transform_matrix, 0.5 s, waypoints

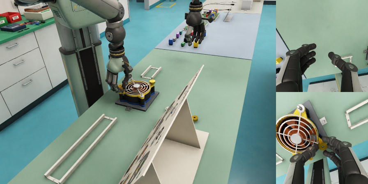R 354 -51 79, -1 -4 -100, 3 -100 4, 19, tips 0 -17 144, 23 9 144, 0 20 147, -23 9 144. L 370 395 162, 0 -1 -100, 11 -99 1, 35, tips 0 27 145, 23 -25 147, 0 -25 146, -23 -25 146. Base. Camera 1059 -462 573, -68 49 -54, 62 78 -8
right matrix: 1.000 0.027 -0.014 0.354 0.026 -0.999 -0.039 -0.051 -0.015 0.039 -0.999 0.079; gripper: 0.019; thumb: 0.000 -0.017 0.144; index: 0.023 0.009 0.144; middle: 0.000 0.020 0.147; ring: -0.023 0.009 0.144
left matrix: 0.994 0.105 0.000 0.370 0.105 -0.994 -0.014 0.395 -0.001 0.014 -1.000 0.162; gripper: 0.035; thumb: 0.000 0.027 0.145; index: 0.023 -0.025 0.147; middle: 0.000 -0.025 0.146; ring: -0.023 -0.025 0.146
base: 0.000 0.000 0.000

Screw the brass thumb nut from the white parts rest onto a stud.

right matrix: 0.447 -0.894 -0.042 0.355 -0.895 -0.446 -0.019 -0.053 -0.002 0.047 -0.999 0.079; gripper: 0.004; thumb: 0.000 -0.010 0.142; index: 0.023 0.011 0.145; middle: 0.000 0.010 0.144; ring: -0.023 0.011 0.145
left matrix: 0.994 0.105 0.000 0.370 0.105 -0.994 -0.013 0.395 -0.001 0.013 -1.000 0.162; index: 0.023 -0.024 0.146; middle: 0.000 -0.025 0.147
